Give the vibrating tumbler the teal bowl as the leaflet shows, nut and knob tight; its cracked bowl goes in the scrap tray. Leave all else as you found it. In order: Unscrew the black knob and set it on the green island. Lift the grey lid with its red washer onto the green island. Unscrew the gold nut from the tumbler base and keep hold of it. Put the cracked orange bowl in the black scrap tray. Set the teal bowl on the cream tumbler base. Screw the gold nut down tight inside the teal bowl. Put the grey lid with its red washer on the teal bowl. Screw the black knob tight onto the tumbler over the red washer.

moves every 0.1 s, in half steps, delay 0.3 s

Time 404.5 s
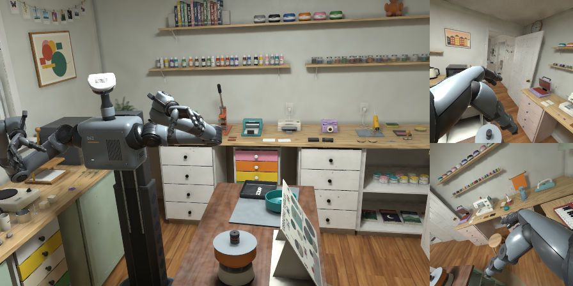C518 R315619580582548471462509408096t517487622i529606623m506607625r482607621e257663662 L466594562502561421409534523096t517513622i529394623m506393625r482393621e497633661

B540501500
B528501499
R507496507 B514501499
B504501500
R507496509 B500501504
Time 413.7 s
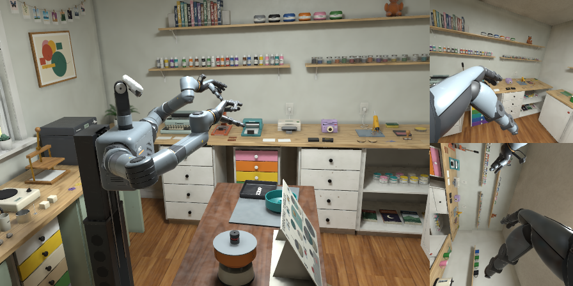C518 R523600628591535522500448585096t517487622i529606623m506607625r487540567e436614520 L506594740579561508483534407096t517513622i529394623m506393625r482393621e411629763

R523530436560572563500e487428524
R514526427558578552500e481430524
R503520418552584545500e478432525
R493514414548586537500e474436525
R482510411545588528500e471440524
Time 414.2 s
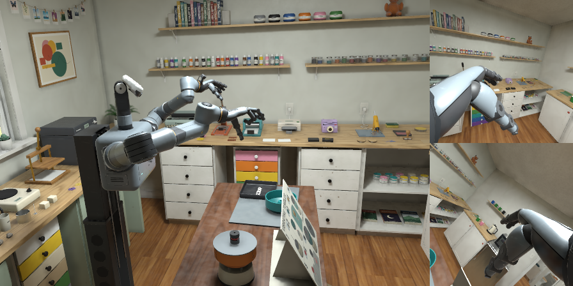C518 R532611615556582515578442526096t517487622i529606623m506607625r487540567e435595526 L506594740579561508483534407096t517513622i529394623m506393625r482393621e411629763

R472506409540586521500e467446524
R463500412534584517500e467452522
R455496415529584512500e467456522
R448492418525580507500e467458520
R444490424522576505500e465464518
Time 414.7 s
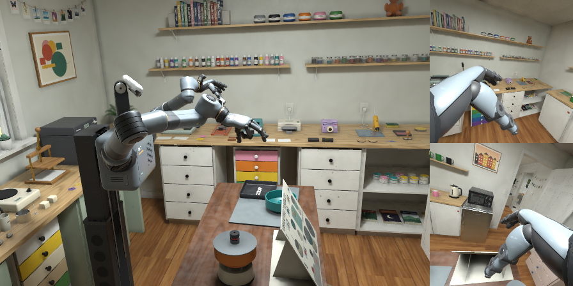C518 R530615591540590517577478440096t517487622i529606623m506607625r487540567e427580531 L506594740579561508483534407096t517513622i529394623m506393625r482393621e411629763

R441490432516572504500e467468518
R438492437514568504500e470474516
R439494445510562501500e470476512
R442496452508556503500e474480511
R447498461506548503500e479486509
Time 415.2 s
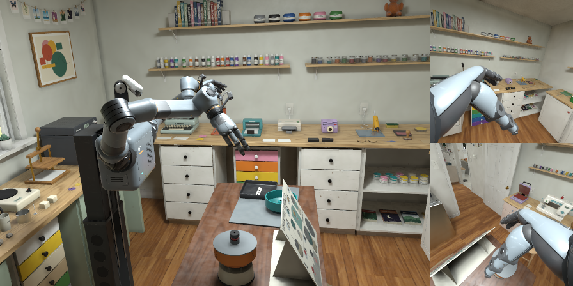C518 R517613569544590508516501401096t517487622i529606623m506607625r487540567e418571534 L506594740579561508483534407096t517513622i529394623m506393625r482393621e411629763

R452498467505540505500e481490508
R459500474503534504500e483490506
R468500480502526502500e487492504
R478500487502518502500e491494505
R485500492500512502500
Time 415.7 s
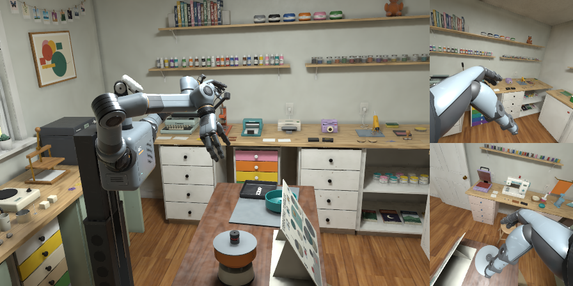C518 R502611555543590494467509406096t517487622i529606623m506607625r487540567e411567536 L506594740579561508483534407096t517513622i529394623m506393625r482393621e411629763

hold
hold
hold
hold
hold
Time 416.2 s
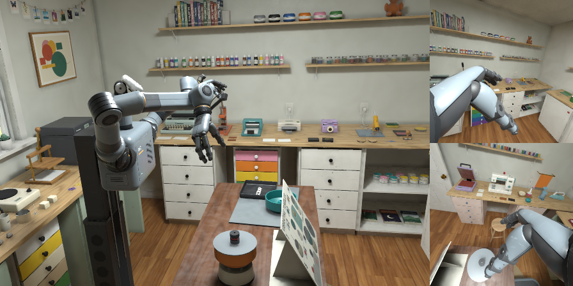C518 R496611551541590488453510413096t517487622i529606623m506607625r487540567e409566536 L506594740579561508483534407096t517513622i529394623m506393625r482393621e411629763

R502504502
hold
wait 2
R500506500 L500506500
R500514500e498510500 L500514500e502506500
R500524500e498522502 L500524500e504518501
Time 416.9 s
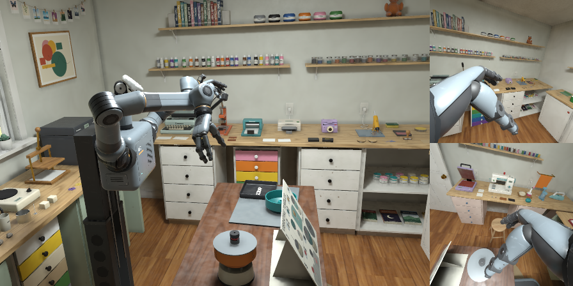C518 R496611551541591488453509412096t517487622i529606623m506607625r487540567e409566536 L506594740579561508483534407096t517513622i529394623m506393625r482393621e411629763

R500534500e498532502 L502534502e504528501
R502542500e500538500 L502542502e502536500
R502552500e500542500 L502554502e500544500
R502554500e500544500 L502556500e500544500
R500550502e500544500 L502552500e502542500
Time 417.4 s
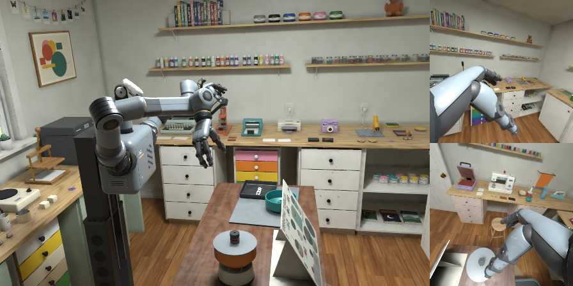C518 R496616551541591488453509412096t517487622i529606623m506607625r487540567e409570536 L506599740579561508483534407096t517513622i529394623m506393625r482393621e411633763

R500546502e500542500 L500548500e504540501
R500544500e498540502 L500544500e502538500
R500546500e498540502 L500546500e502538500
R500544500e500542502 L500544500e504538501
R502542500e500542500 L500542500e504538501
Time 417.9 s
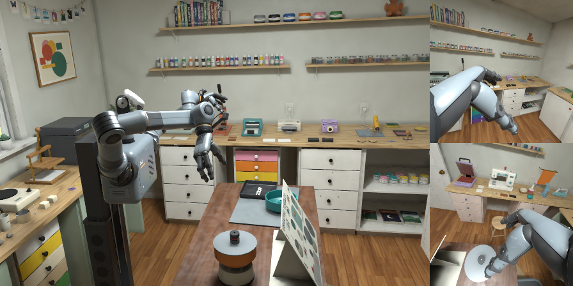C518 R496629551541591488453509412096t517487622i529606623m506607625r487540567e409582536 L506612740579561508483534407096t517513622i529394623m506393625r482393621e410646763

R502544500e500542500 L502546502e504538501
R500542502e498540502 L502544502e504538501
R500542502e498540502 L500544500e504538501
R500544500e500540502 L500544500e504538501
R500544500e500540500 L500544500e502536500
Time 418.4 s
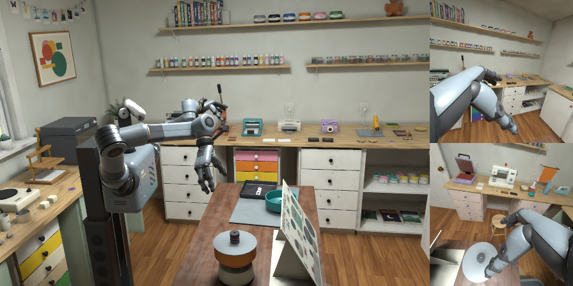C518 R496641551541591488453509412096t517487622i529606623m506607625r487540567e409594536 L506624740579561508483534407096t517513622i529394623m506393625r482393621e410657763

R500542500e500540502 L502542500e502536500
R500546500e500542502 L502546500e502538500
R502544500e500542502 L500544502e504538501
R502546502e500542502 L500546502e504540501
R500544502e500542502 L500544500e504540501
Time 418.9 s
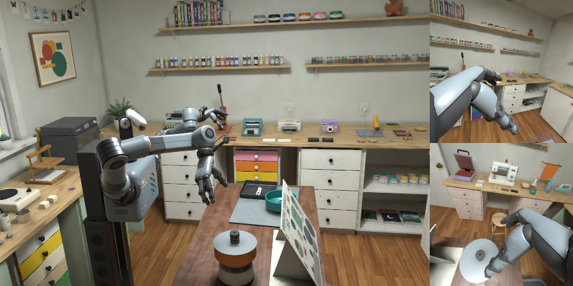C518 R496652551541591488453509412096t517487622i529606623m506607625r487540567e409605536 L506635740579561508483534407096t517513622i529394623m506393625r482393621e410668763

R500538500e498540502 L502538500e506534499
R500526500e497534504 L500528500e508524499
R500514500 L500516500e508512497
Le504500499
hold
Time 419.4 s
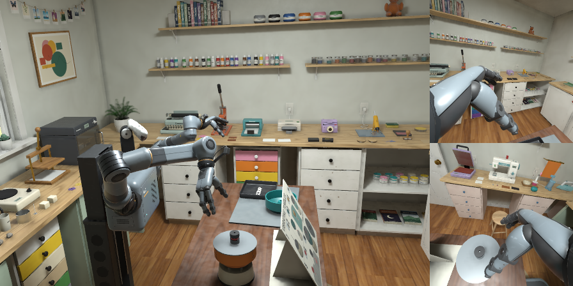C518 R496663551541591488453509412096t517487622i529606623m506607625r487540567e409616536 L507645740579561508483534407096t517513622i529394623m506393625r482393621e411680763

hold
hold
hold
Rt500505502i499495501m500494500 L505506493502502502500t500495501i499505501m500506500r501506500
Rt500511502i499489501m500489500 L508510483506506503500t500489502i499511501m500511500r501511500
Rt500511502i499489501m500488500 L517516464509514505500t500489501i499511501m500512500r501512500
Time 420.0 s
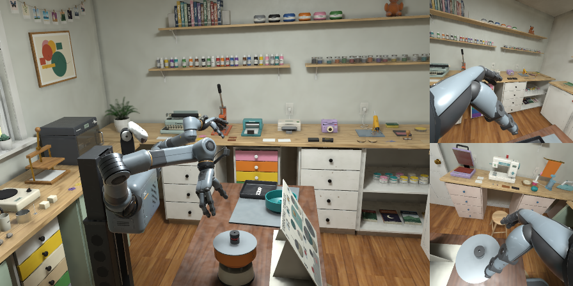C518 R496663551541591488453509412096t517487622i529606623m506607625r487540567e409619536 L506646740579561508483534407096t517513622i529394623m506393625r482393621e411682763

Rt500510500i499488500m500488500 L527522447513518508500t500488500i499512500m500512500r501512500
Rt500510500i499488500m500488500 L533528432517522510500t500489500i499512500m500512500r501512500
Rt500510500i499489500m500488500 L539532422520528513500t500488500i499511500m500512500r501512500
Rt500512500i499490500m500488500 L539534418520530513500t500487500i499511500m500512500r501512500
R502504500502500500500t500510500i500495500m500495500 L539534418520528513500t500493500i500502500m500501500r500505500
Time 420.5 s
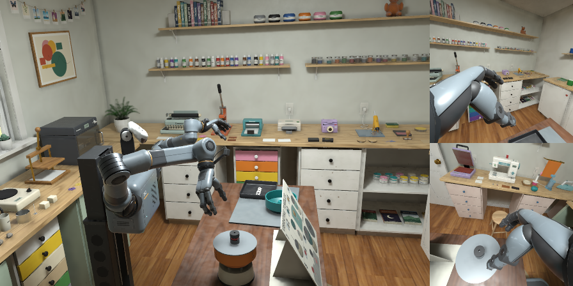C518 R496663551541591488453509412077t517499624i528593625m506594625r487540567e409619536 L510649733577564506474539411077t517500624i528407625m506406625r483407621e413679763

R504508499502502502500t500498500i500499500m500499500 L539534416520528513500t501480497i499510499m500504499r500504500
R508512497503504506500t500509499i499493499m500494499r500500499e518502502 L539532416520528513500t500499500i500503500m500503500r500502500
R519522494506506513500t500500499i500498500m500498500r500500499 L541532417520530513500t500494499i500506499
R527532492510508519500t500503500r500499500 L541534419520530513500t499506501i500498500
R534540490511512526500r500500501 L541534419520528515500m500501500
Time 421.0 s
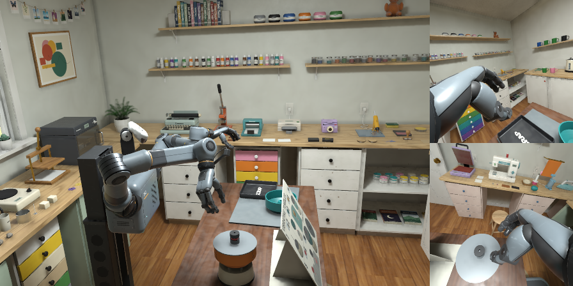C518 R496664551540591488452510413050t517513624i527580625m506580625r487540567e409619536 L520657711569572501449549430046t517482623i526421625m506418624r485421621e420667761

R538546489510514528500 L541534417520528515500
R540548487512514528500t500501500 L539532416520530513500t500502500
R538550485514514528500 L540532415520530513500e543448449
R534550488511512524500 L539530416518528513500e544452445
R527552492508510519500 L539530418518528513500
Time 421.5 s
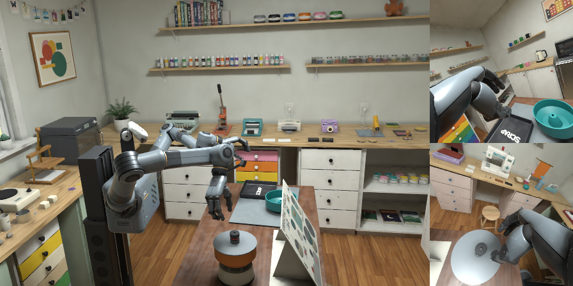C518 R503672549521597493442506418046t517515624i526578625m506578625r487540567e422619542 L531666689558581499427552456043t517482623i526423624m506423625r485422621e429649752

R517548494505506511500 L534524430517526508500
R504542497501502504500 L526522443513520508500
R498534500 L517514460507514505500
R498526502 L510508473506510503500
R500516502 L506506485
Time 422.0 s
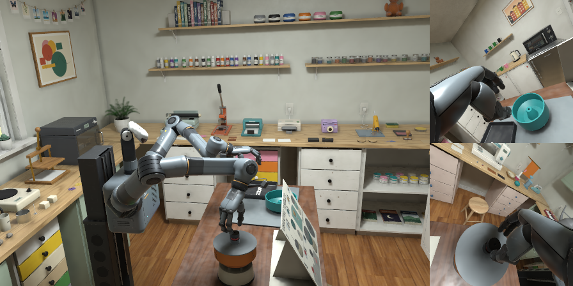C518 R510686546500600500434500425045t517516624i526578625m506578625r487540567e439626547 L541674668548588501413548486044t517483623i526423624m506423625r485422621e440637737

R502510500 L505504495500502500500
hold
hold
hold
R500502502
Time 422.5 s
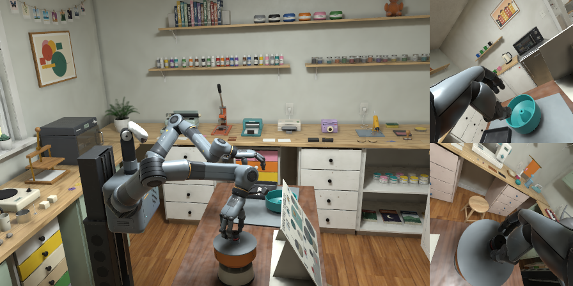C518 R510692546500600500434500425045t517516624i526578625m506578625r487540567e440627546 L543676661545589502411546496044t517483623i526423624m506423625r485422621e444634731

hold
L502506500
hold
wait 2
Rt500505500i500495500m500495500
hold
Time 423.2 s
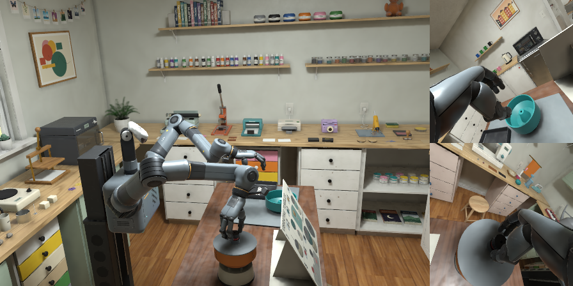C518 R510692546500600500434500425045t517516624i526578625m506578625r487540567e440627546 L544677661546589502411546496044t517483623i526423624m506423625r485422621e444634731

Rt500505500i499495500m500495500
Rt500504500i499494500m500495500
Rt500504500i499494500m500495500
Rt500499500i499494500m500495500
Rt500499500i499494500m500495500
Ri500496500m500495500
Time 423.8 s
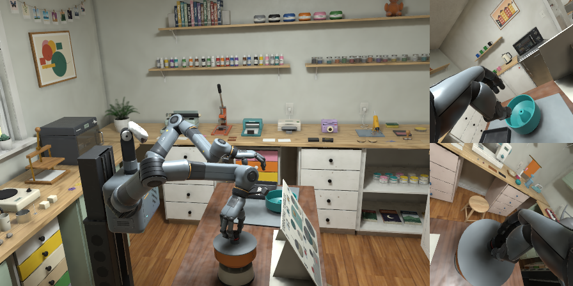C518 R510692546500600500434500425034t517520624i526571625m506572625r487540567e440627546 L544677661546589502411546496044t517483623i526423624m506423625r485422621e444634731

Rt500502500i500498500m500499500
Rt501513497i500494498m500496498r500500498
Rt502524494i499489496m500492496r500500497
Rt502530491i499485495m500487495r500500497
R500502500500486500500i499485495m500487495r500500497
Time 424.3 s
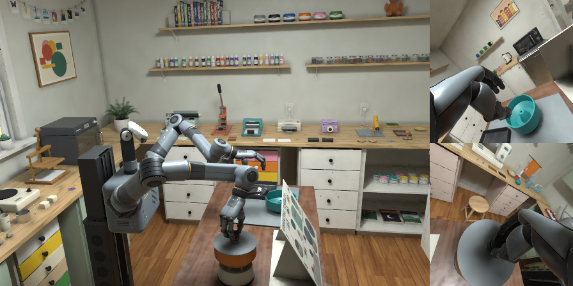C518 R510692546500600500434500425029t517519624i525565625m506566625r487540567e440627546 L544677661546589502411546496044t517483623i526423624m506423625r485422621e444634731

R500502500500460500500t502529491i499484495m500486495r500500497
R500502500500432498500m500487495r500500497e457486474
R500504500500410498500r500500497
R500506500500398498500
R500506500500394500500t499529491r500500497e425528425 L500502500
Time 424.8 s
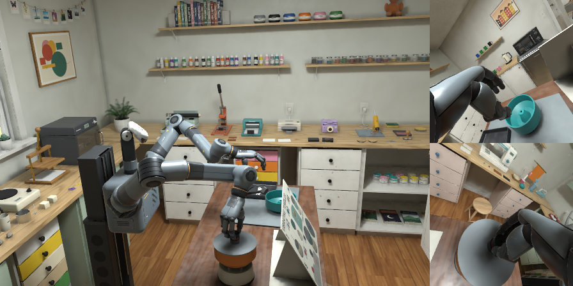C518 R510692546500600500444500417025t519523624i525565625m506565624r487540563e438627545 L544677661546589502411546496044t517483623i526423624m506423625r485422621e444634731

R500508500500394500500
R498508498500394498500e420562419
R498508498500396498500r500501499
R499508496500396498500
R497508496502394500500
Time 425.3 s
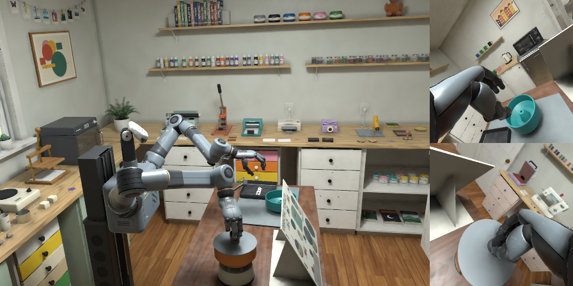C518 R511692547499600500531501405025t517523624i525564625m506565624r487540558e421630529 L544677661546589502411546496044t517483623i526423624m506423625r485422621e444634732

R497510494502394500500r500501499
R497510492500398498500 L500502498
R497508492502404498500
R499508492502408500500 L501502496
R499508490502408500500
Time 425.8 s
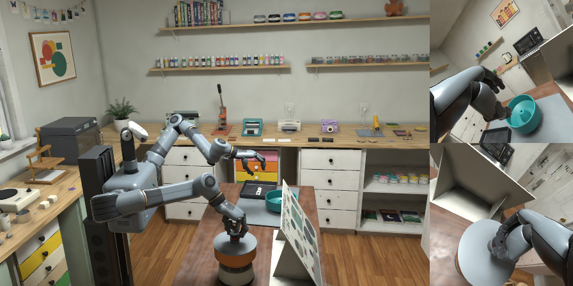C518 R510691548499600500596501474025t517523624i525564625m506565624r487542557e403645516 L544677661546589502411546496044t517483623i526423624m506423625r485422621e444634732

R499508490500410500500
R501508490500404498500
R501506490502398498500
R503506492502394500500 L502504498
R505504493502392500500
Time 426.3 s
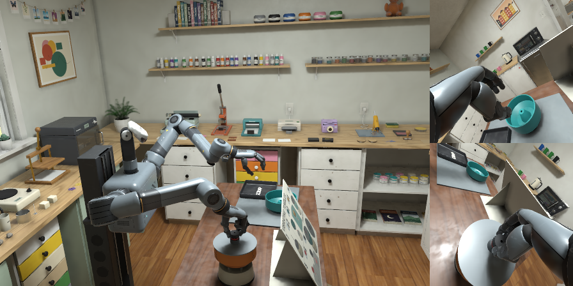C518 R510691548500600499583501556025t517524624i525565625m506566624r487542557e403647515 L543676661546589502411546496044t517483623i526423624m506423625r485422621e444634731

R505504493500394500500
R505504495500396500500
R505504495500410500500t501526492i499482494m500484494r500501500
R504504497500428502500e563504539
R504504497500458502500
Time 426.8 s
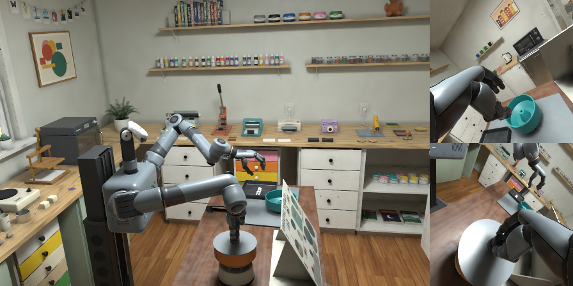C518 R509692547501600500501500600025t517525623i525566625m506567625r487542557e425646521 L543676661546589502411546496044t517483623i526423624m506423625r485422621e444634732

R504504499500484502500
hold
R504504497
hold
R504504499t501521494i499486496m500487495
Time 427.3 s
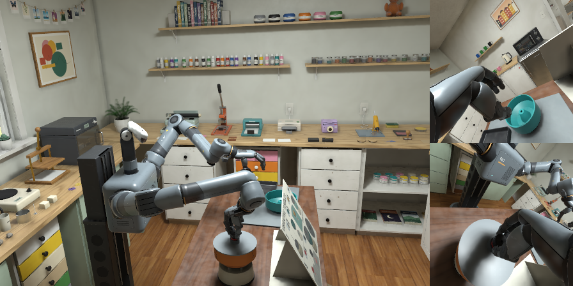C518 R509692547500600501449499586025t517525624i525566625m506567625r486543557e438647528 L543677661546589502411546496044t517483623i526423624m506423625r485422621e444634732

R504504499500504500500t500508498i500494498m500495498
R506506499500506500500t500499500i500501500m500501500
R506506501500518500500t500499500i500501500m500501500
R506506503500534502500t500498500i500501500m500501500
R504506503502564502500t500498500i500501500m500501500
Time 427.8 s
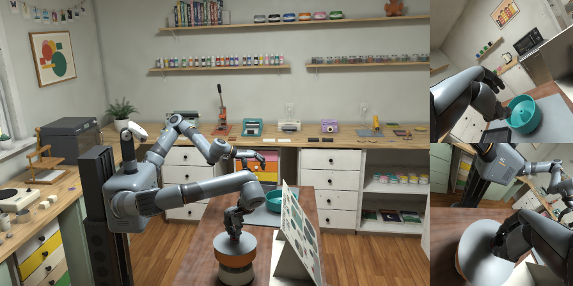C518 R509692547500600500450500586025t517524624i525566625m506567625r486543557e438647528 L543676661546589502411546496044t517483623i526423624m506423625r485422621e444634732

R504504501502592502500t500495500i500504500m500504500r500500501e422486465
R502502500502606500500t500494500i501507499m500506500r500499505
R500502502502608500500t500497500m500504499
R498504502502610502500i500503499r500499505
R500504502502610502500t500501500i500499500r500499505e410504480
